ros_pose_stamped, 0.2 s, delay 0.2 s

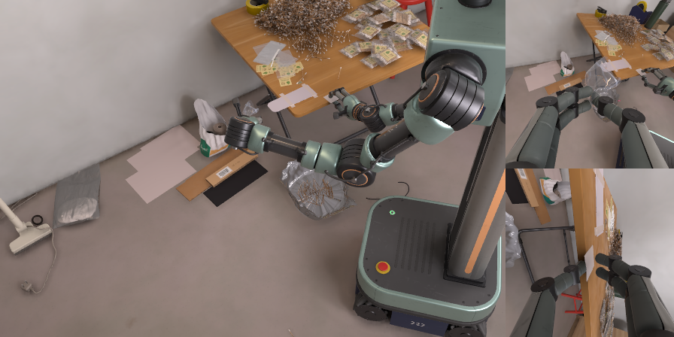R 410 -352 554, 67 -66 -34, 24 -24 94, 11, tips 0 -12 145, 12 16 147, -12 16 147. L 614 9 745, 23 -77 -60, -92 -37 13, 0, tips 0 9 146, 12 -4 144, -12 -4 144. Camera 146 1086 1853, 27 -61 -75, -95 -29 -10
right_pose: {position: {x: 0.4095, y: -0.3516, z: 0.5535}, orientation: {x: 0.754, y: 0.316, z: 0.222, w: 0.532}}
right_gripper: {position: 0.0112}
right_thumb: {thumb_x: 0.0000, thumb_y: -0.0121, thumb_z: 0.1454}
right_index: {index_x: 0.0115, index_y: 0.0162, index_z: 0.1468}
right_middle: {middle_x: -0.0115, middle_y: 0.0163, middle_z: 0.1468}
left_pose: {position: {x: 0.6136, y: 0.0087, z: 0.7453}, orientation: {x: 0.757, y: -0.476, z: 0.337, w: 0.295}}
left_gripper: {position: 0.0000}
left_thumb: {thumb_x: 0.0000, thumb_y: 0.0088, thumb_z: 0.1456}
left_index: {index_x: 0.0115, index_y: -0.0042, index_z: 0.1435}
left_middle: {middle_x: -0.0115, middle_y: -0.0042, middle_z: 0.1435}

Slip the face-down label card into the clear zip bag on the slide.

right_pose: {position: {x: 0.4042, y: -0.3470, z: 0.5471}, orientation: {x: 0.754, y: 0.316, z: 0.221, w: 0.531}}
right_gripper: {position: 0.0113}
right_thumb: {thumb_x: 0.0000, thumb_y: -0.0129, thumb_z: 0.1453}
right_index: {index_x: 0.0115, index_y: 0.0163, index_z: 0.1467}
right_middle: {middle_x: -0.0115, middle_y: 0.0164, middle_z: 0.1467}
left_pose: {position: {x: 0.6137, y: 0.0087, z: 0.7452}, orientation: {x: 0.757, y: -0.476, z: 0.337, w: 0.295}}
left_thumb: {thumb_x: 0.0000, thumb_y: 0.0069, thumb_z: 0.1449}
left_index: {index_x: 0.0115, index_y: -0.0030, index_z: 0.1430}
left_middle: {middle_x: -0.0115, middle_y: -0.0028, middle_z: 0.1429}
